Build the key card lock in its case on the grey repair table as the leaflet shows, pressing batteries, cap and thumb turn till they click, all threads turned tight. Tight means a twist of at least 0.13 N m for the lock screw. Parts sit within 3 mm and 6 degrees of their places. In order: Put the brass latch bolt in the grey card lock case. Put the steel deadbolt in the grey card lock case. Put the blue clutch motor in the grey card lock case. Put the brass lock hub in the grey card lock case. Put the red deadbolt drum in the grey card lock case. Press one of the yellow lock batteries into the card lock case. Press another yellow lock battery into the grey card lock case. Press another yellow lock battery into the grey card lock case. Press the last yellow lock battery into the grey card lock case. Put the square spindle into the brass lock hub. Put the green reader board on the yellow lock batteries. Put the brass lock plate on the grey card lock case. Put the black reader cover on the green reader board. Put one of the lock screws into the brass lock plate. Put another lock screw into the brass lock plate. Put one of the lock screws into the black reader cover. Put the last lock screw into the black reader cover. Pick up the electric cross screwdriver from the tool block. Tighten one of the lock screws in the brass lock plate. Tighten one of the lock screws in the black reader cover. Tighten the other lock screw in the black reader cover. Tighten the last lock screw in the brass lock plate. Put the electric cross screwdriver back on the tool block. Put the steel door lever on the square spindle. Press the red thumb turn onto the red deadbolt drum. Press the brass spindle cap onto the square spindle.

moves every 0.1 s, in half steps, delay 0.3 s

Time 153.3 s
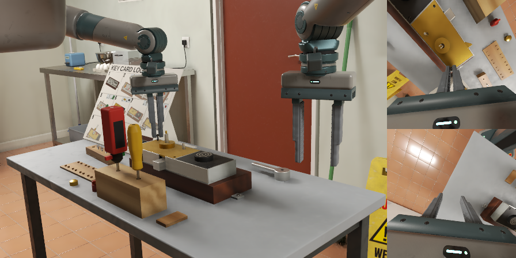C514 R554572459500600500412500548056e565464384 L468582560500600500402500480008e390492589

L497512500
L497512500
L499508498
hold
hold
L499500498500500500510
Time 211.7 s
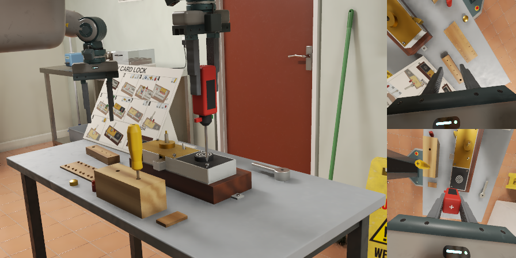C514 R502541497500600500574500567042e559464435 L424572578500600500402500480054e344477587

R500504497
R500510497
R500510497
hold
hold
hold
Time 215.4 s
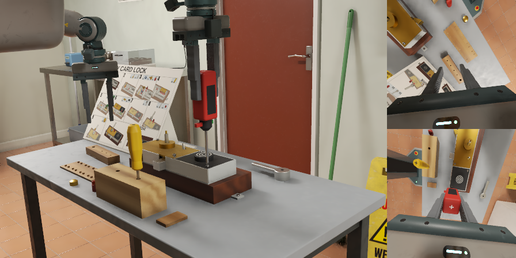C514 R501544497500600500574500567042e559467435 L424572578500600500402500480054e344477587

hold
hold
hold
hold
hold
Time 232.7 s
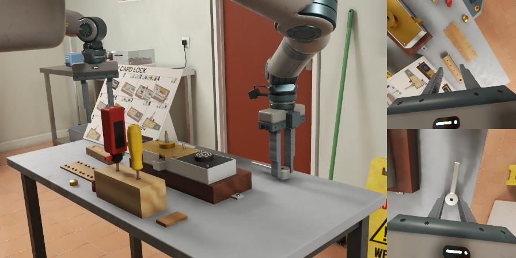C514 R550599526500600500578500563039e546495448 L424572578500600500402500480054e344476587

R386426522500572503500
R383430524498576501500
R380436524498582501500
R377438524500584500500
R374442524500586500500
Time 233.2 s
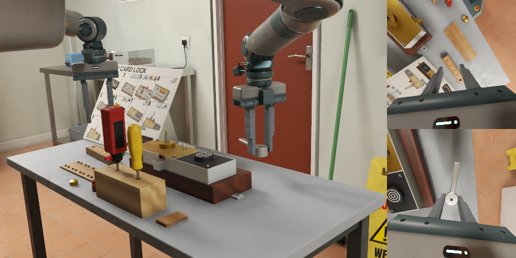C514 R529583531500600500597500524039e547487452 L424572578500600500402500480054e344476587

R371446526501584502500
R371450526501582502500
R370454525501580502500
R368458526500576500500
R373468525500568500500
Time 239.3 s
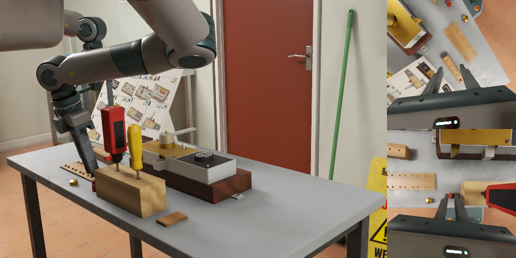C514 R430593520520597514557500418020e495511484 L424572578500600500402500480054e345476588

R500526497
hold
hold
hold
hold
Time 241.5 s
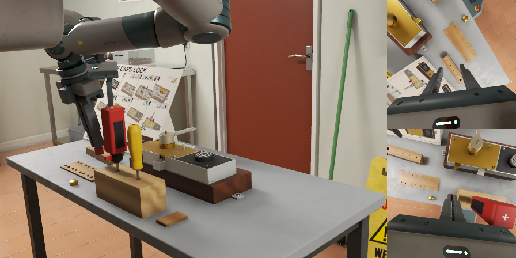C514 R437572523515597519577500436005e508495486 L424572578500600500402500480054e345476588

R619474531501388502500e613388433
R611482528501394502500e593402434
R607490526501402502500e577422436
R607496526503408500500
R606508524503414500500
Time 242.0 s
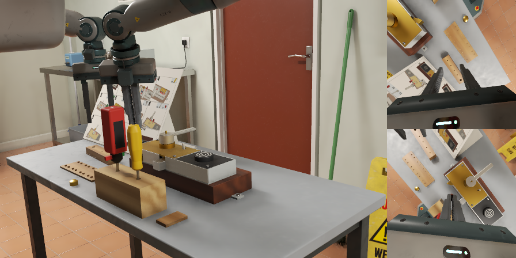C514 R464565530497597523599500513005e533473474 L424572578500600500402500480054e344476588

R606520524503420500500
R589530520503436500500
R561536512
R534530503
R514518499
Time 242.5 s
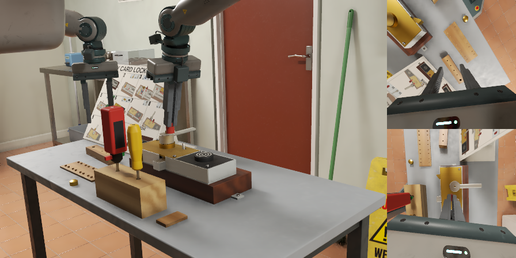C514 R483568535485597519580501560005e543466464 L424572578500600500402500480054e344477588

hold
R500502497
R500500497500498500500
hold
hold
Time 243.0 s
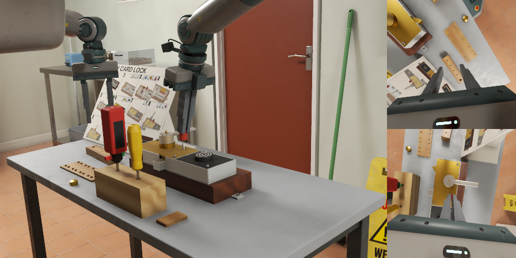C514 R487572536484597518575500566005e544468462 L424572578500600500402500480054e344477587

hold
R500504497
R500510497
R500514497
R499514496
hold
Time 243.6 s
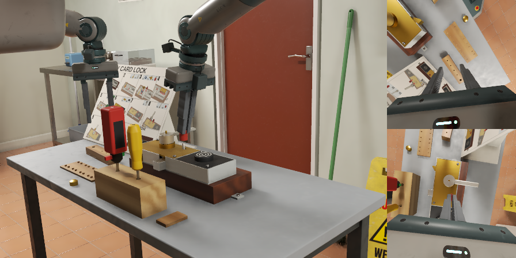C514 R487573536484597518574500567005e544469462 L424572578500600500402500480054e344477588

hold
R500500497
hold
hold
hold
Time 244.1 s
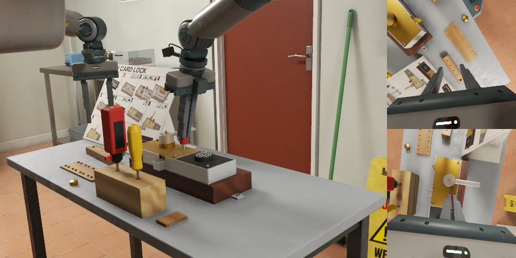C514 R487575536484597518574500567005e544471462 L424572578500600500402500480054e344477588

R499508498
R497516497
R499522496
R500520497
R500518497
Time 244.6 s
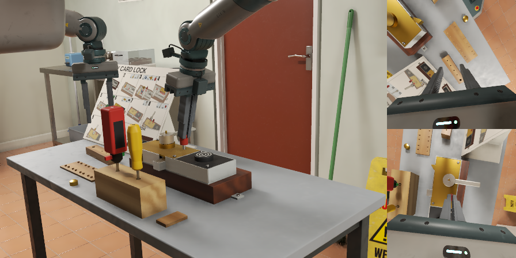C514 R487576536484597518574500567005e543471463 L424572578500600500402500480054e344477587

R500516497
hold
R502510496
R502498496
R502486496e500486503
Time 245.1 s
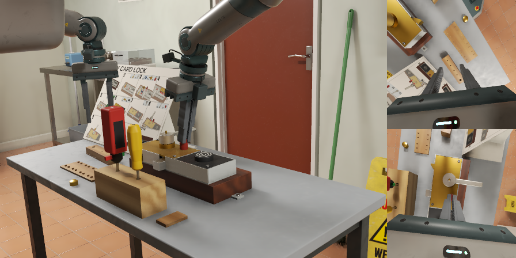C514 R487579536483597518574500567005e543473463 L424572577500600500402500480054e344477588

R500482497
hold
R499490496
hold
hold
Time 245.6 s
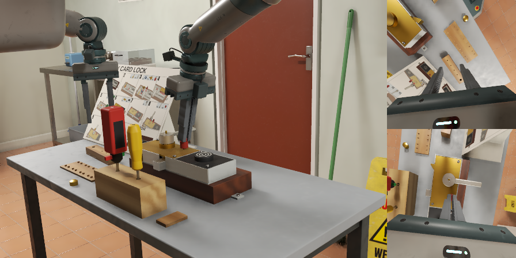C514 R487578536484597518574500567005e543472463 L424572578500600500402500480054e344476588

hold
R499496496 L494502477500504500482
R499502496 L486510452500510500500
R499504496 L477520415500520500500
R499504496500500500510 L470528388500530500500
R500502497500500500509 L466536367500540500500
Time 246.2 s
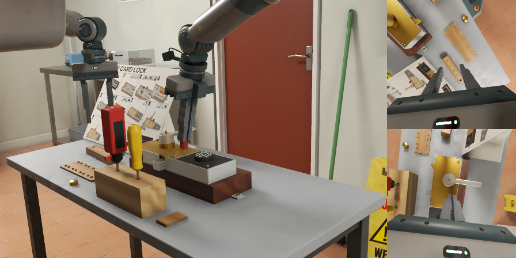C514 R487578536484597518574500567005e543472463 L423573574500600500401500483054e344477587

R500498497 L463542362500544500500
R500484497 L462552360500548500500
R502466493 L464560366500546500500
R513450481499500498500 L469572381500542500500
R529444463497500497500 L475578401500536500500e536568491
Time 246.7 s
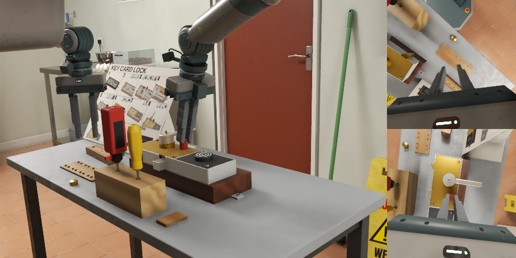C514 R487578536484597518574500567014e543472463 L417580551500600501400500508036e345484586

R550446438496500495500 L484570433500524500500
R569452417493500495540e548450432 L489556462500514500500
R582462401492500494540e548452424 L495532481
R588472393491500492538e549456415 L497516490
R590480389490500490500e545460413 Le502502499
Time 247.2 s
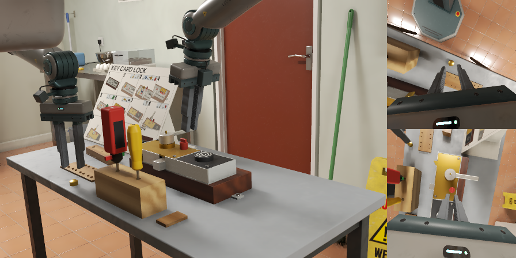C514 R494568528486598516574500567022e549463456 L412595533500600501405500530036e352497584

R590484389490500490500e540466413
R590490389488500492500e537468410
R590494389488500492500e533474411
R592500388488500492500e529482409
R592504388490500490500e526484406
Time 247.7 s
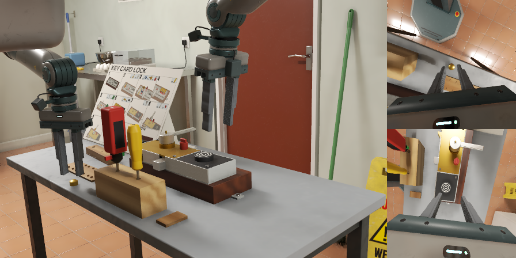C514 R512564507492599510574499567060e558455438 L412597532500600500405500531036e352498583

R592510388490500490500e526504396 L500498497
R590514392491500492500e521522394
R583524400491500492500
R571532413
R550534438
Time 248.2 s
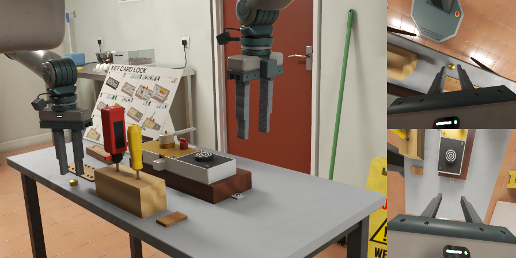C514 R531565485498600503574500567060e564453417 L412597532500600500405500531036e352498583

R531532462
R513522481499500498500
hold
hold
hold
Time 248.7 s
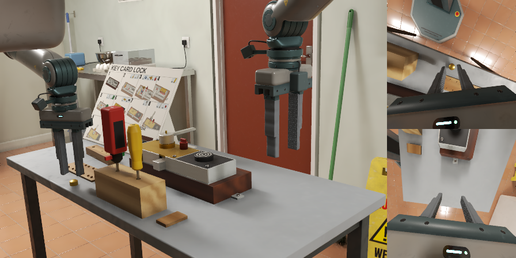C514 R541571473500600501574500567060e566458405 L412597532500600501405500531036e352498583

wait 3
L497500500
R497498500
hold
L499498498
R499498498
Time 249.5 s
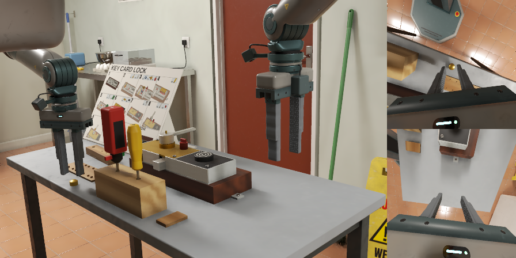C514 R541572473500600500574500567060e566458405 L412597532500600501405500531036e352498583

hold
hold
L500514500
L500530500
L500538500
L499536498
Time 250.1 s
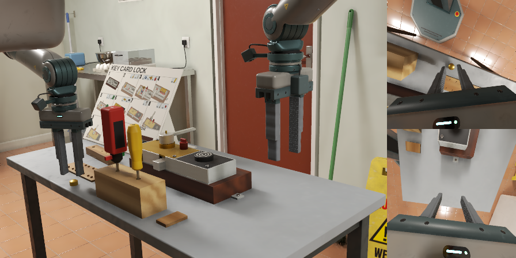C514 R541572473500600500574500567060e566458405 L412597532500600501405500531036e352498583

R499498498 L499524498
hold
hold
hold
hold
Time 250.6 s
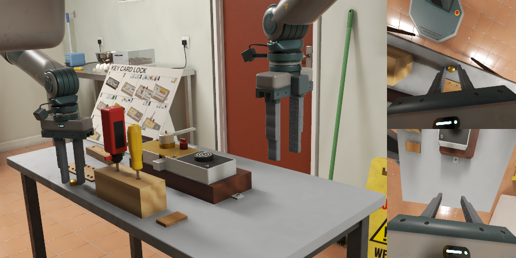C514 R541572473500600500574500567060e566458405 L412604533500600501405500531036e353501582

L499500498500500500477
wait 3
L499492498500500500491
L499482498
L510462500
L531442503
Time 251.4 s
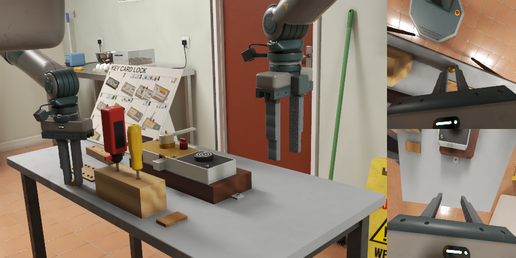C514 R541572473500600500574500567060e566458405 L412604533500600500405500531021e353501582

L556426508
L580420512
L598420515e584476526
L608424515e595474528
L614428515
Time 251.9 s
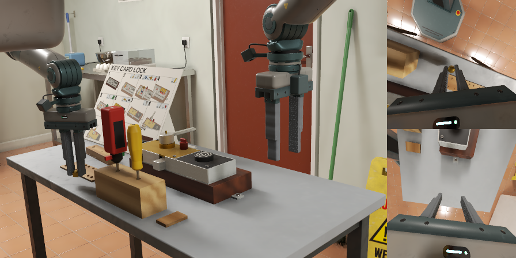C514 R541572473500600500574500567060e566458405 L419593534500600500405500531021e357498585

L616432515
L618436517
L621438517
L622442519
L623446517
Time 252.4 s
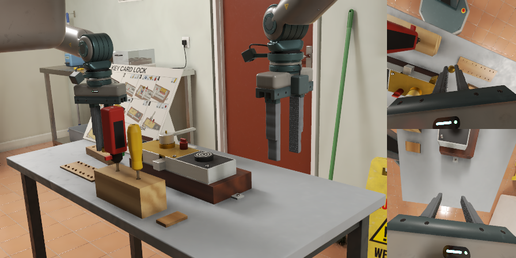C514 R541572473500600500574500567060e566458405 L442579538500600500405500531021e377494589

L621456517
L614468515
L591484513
L562500509500500497500
L535508505
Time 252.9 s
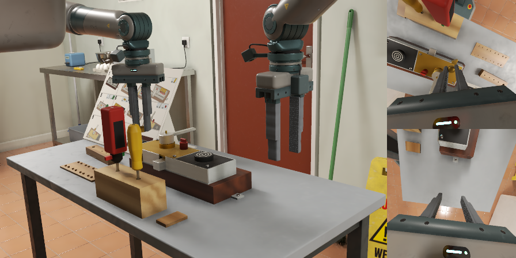C514 R541572473500600500574500567060e566458405 L464570541499600500405499531021e397490588

hold
hold
hold
hold
L498506501
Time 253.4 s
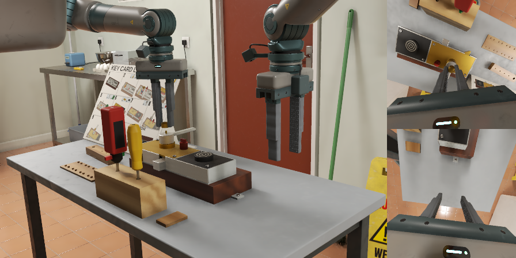C514 R541572473500600500574500567060e566458405 L475570543500600500405500531021e403490587

L498512501
L497516500
L499516498
hold
hold
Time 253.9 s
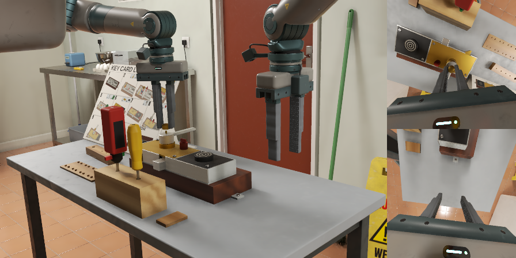C514 R541572473500600500574500567060e566458405 L475571543500600500405500531021e403491587

hold
hold
L496498498500500500510
L497498500500500500507
hold
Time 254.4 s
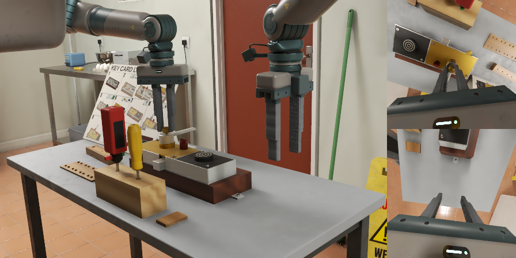C514 R541572473500600500574500567060e566458405 L475573543500600500405500531022e403492586

hold
hold
L499490498
L499482498
L497476497
L497478497e504484505
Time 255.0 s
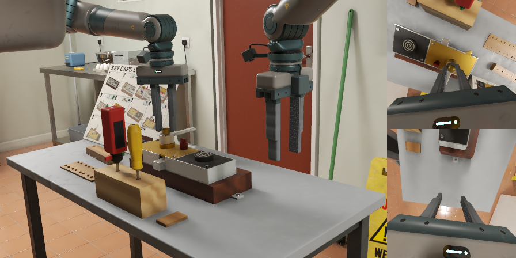C514 R541572473500600500574500567060e566458405 L475572543500600500405500531028e403492587

hold
L497492500
hold
hold
L499498498500500500472
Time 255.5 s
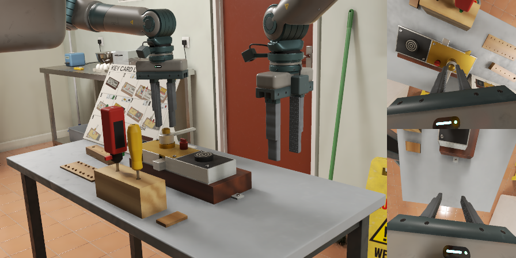C514 R541572473500600500574500567060e566458405 L475569543500600500405500531028e403489587

hold
hold
hold
hold
L497502500
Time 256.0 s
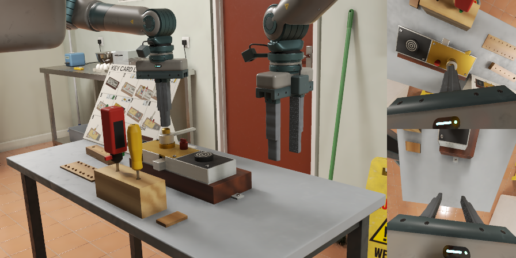C514 R541572473500600500574500567060e566458405 L475569543500600500405500531000e403489587

L497508500
L497514500
L499518498
L499518498
L497520500
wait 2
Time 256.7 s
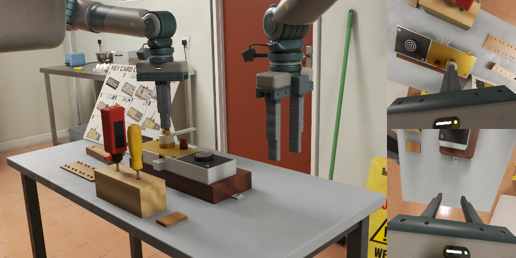C514 R541572473500600500574500567060e566458405 L475571543501600500405500531000e403490587

hold
L496500498
L493480498
L478446495
L461408493
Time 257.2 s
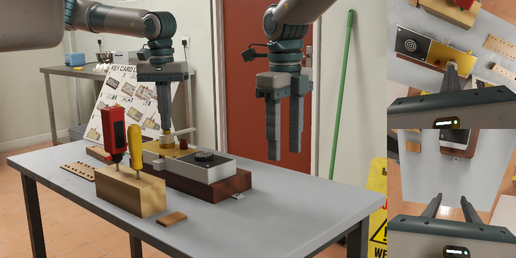C514 R541572473500600500574500567060e566458405 L476571543501600500405500531000e404490587

L440386490
L429382489500500500540
L429388489498500501540
L433400491500500503540
L447424492500500503540
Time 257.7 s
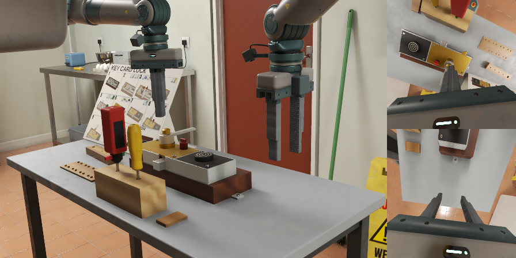C514 R541572473500600500574500567060e566458405 L469558542501600500405501531003e398482590

L458450493
hold
L486488496
hold
hold
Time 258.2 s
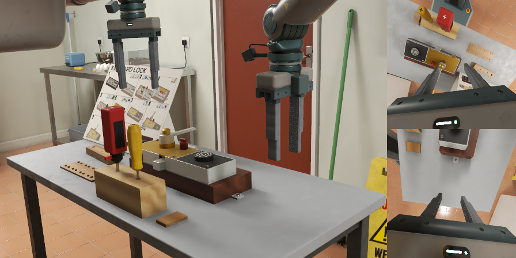C514 R541572473500600500574500567060e566458405 L458541541500600500405500531080e391474593

hold
hold
hold
hold
hold
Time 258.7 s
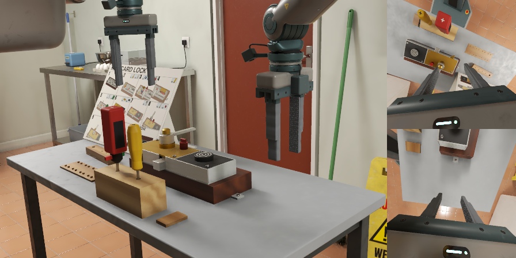C514 R541572473500600500574500567060e566458405 L457541541500600500405500531080e391474593

hold
hold
hold
hold
hold
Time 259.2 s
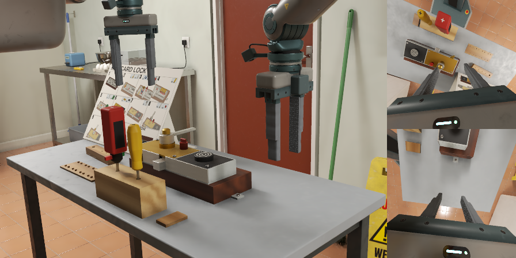C514 R541572473500600500574500567060e566458405 L457541541500600500405500531080e391474593

done
